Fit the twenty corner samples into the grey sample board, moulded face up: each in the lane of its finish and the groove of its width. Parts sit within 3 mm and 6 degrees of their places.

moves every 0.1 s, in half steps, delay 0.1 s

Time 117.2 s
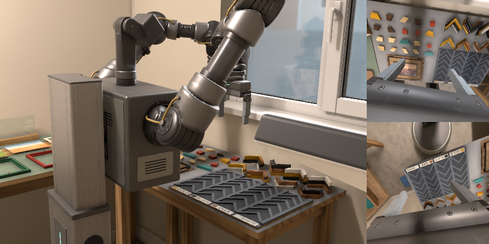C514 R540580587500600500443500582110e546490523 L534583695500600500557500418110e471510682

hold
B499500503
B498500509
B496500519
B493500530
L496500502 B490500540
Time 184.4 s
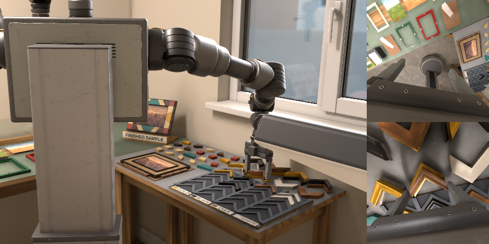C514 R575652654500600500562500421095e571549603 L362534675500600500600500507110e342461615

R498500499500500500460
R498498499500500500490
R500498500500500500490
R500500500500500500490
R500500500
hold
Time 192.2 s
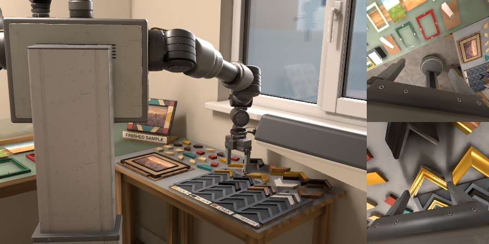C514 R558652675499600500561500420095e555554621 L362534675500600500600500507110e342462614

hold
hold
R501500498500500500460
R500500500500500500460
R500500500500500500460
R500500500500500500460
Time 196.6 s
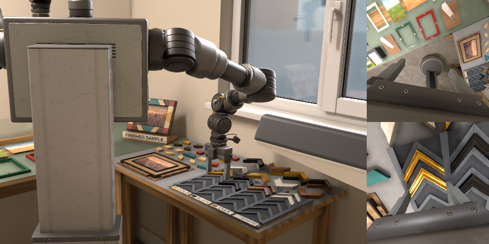C514 R535654652499600499566500425087e565555609 L362534675500600500600500507110e342461614

R500500500500500500510
R500500500500500500508
hold
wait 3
R500486500
R501474498
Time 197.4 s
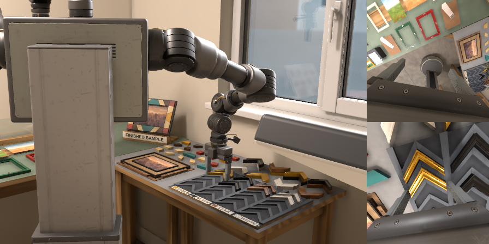C514 R535654652499600499566500425095e565555609 L362534675500600500600500507110e342461614

R507462498
R514460495501500498500
R536464490504500495500
R562472482506500492500
R588482474507498490500
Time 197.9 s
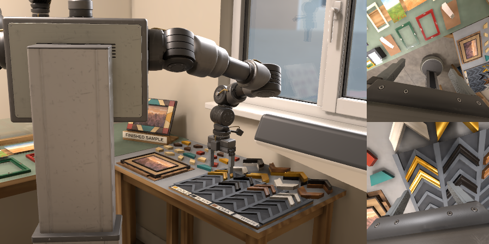C514 R540646651501600501566500425095e569550606 L362535675500600500600500507110e342461614

R603488471510498487500
R612494465513500487500
R614498466513500487500
R614500466513500487500
R613500468511498486500
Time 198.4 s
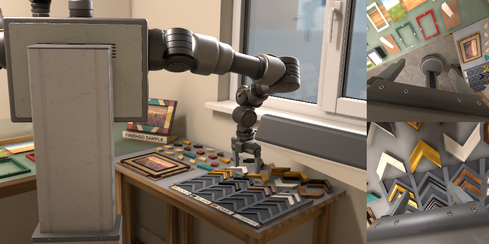C514 R566644644512599510566500425095e580543591 L362534675500600500600500507110e342461615

R614498466511498486500
R614500466511500486500
R611500467513500487500
R613500468513500487500
R613498468513500487500
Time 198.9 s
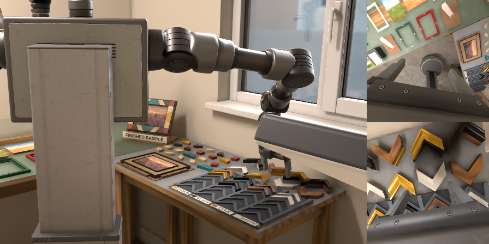C514 R594644636522595520567500425095e586537577 L362534675500600500600500507110e342461614

R613498468513500487500
R610498468513498487500
R606498470513498487500
R585502477509500489500
R564504486506500492500
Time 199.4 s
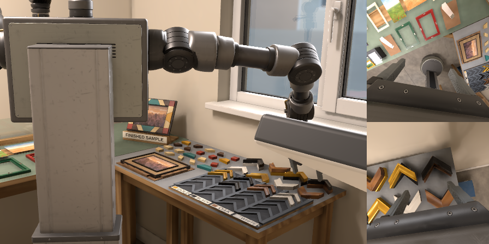C514 R621644629532590529567500426095e588533570 L362534675500600500600500507110e342461615

R536508495504500495500
R518508499
R505508504
R502504504
hold
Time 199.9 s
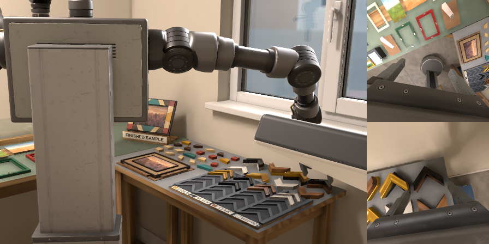C514 R628646628535589531567500426095e587535570 L362534675500600500600500507110e342461615

hold
hold
R508512506
R517524513
R518530516
R515524514
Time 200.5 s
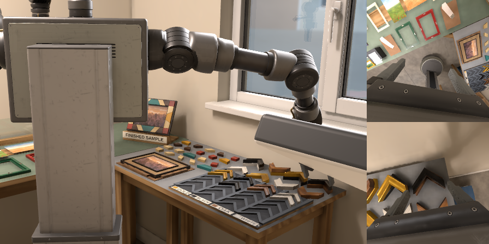C514 R630649630535589531567500426095e587538572 L362534675500600500600500507110e342461614

R508512506
R503504502
hold
hold
R500498500
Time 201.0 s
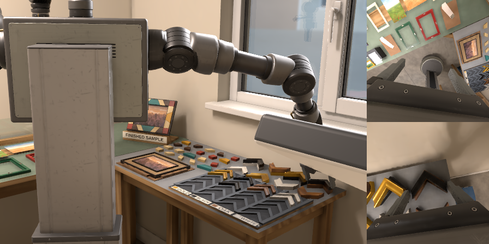C514 R632651631535589531567500426095e585542575 L362534675500600500600500507110e342461615

hold
R500498500500500500460
R498500499500500500460
R498500499500500500460
R498500499500500500490
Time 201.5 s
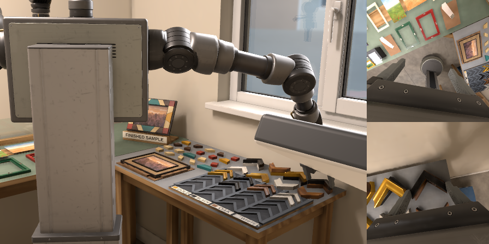C514 R632651631535589531567500426087e585541575 L362534675500600500600500507110e342461615

R500500500500500500490
R500500500500500500490
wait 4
R495490494
R487480487
R478470483
R465470483
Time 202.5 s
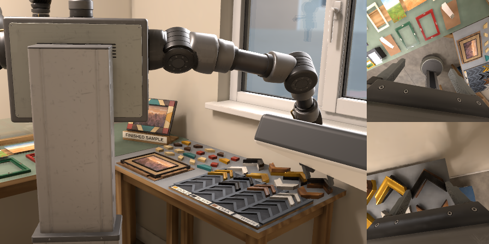C514 R630649630535589531567499426087e586539573 L362534675500600500600500507110e342461614

R444474490
R424482497
R405490506
R393496509
R383498511
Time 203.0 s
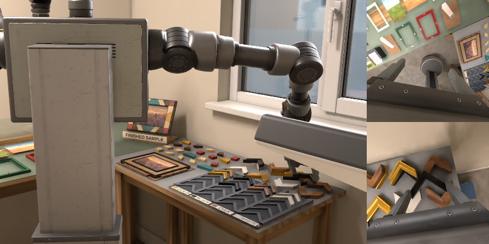C514 R613644628535588531567500426087e588532568 L362534675500600500600500507110e342461614

R382500510500502500500
R380500512
R382502513e494522531
R382502513499500502500
R385500513
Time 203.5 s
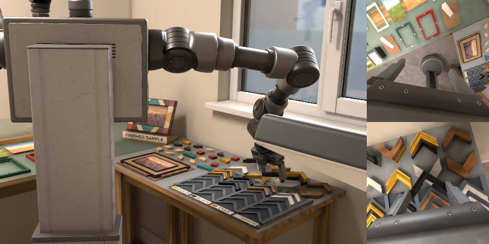C514 R584644631535588531566500425087e587535572 L362534675500600500600500507110e342461615

R384502510
R387502512
R403508512
R424512507
R454518505
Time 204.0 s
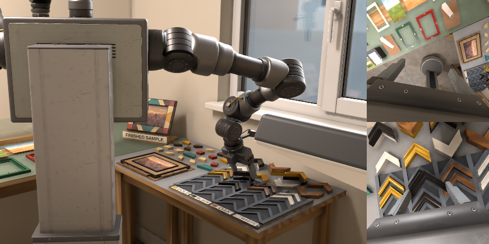C514 R558645633535589530566500425087e582545585 L362534675500600500600500507110e342461614

R476520502
R494522498
R498520499
R501514498
R500510500
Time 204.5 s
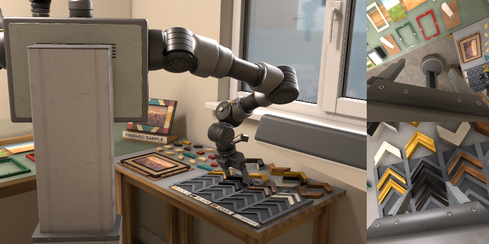C514 R553649634535589530566499425087e578551589 L362534675500600500600500507110e342461614

hold
hold
hold
R500500500502502501500
R500504500
R500508500
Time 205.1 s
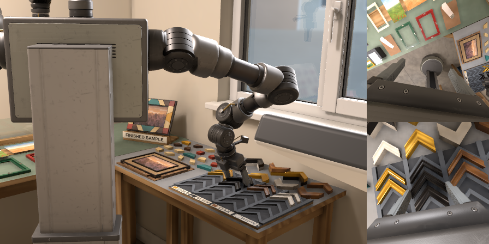C514 R553650634535589530566500425087e578552589 L362534675500600500600500507110e342461614

R500510500e497500508
R500510500
R500508500
hold
hold
